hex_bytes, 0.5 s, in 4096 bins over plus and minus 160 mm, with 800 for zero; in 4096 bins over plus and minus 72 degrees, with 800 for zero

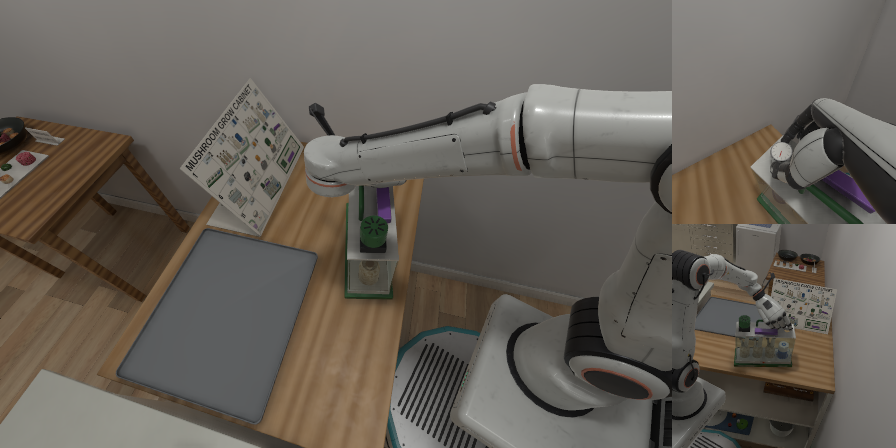R 63 541 555, -14 83 55, 94 -5 33, 21, tips 22 41 177, 22 102 178, 9 64 89, -14 61 79, -31 60 72. Base. Camera 791, -3 82 57, 100 4 0

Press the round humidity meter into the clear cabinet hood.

7BE7FC85D800800800F537F47A981E7F7861819800800800800800800800800800800800800
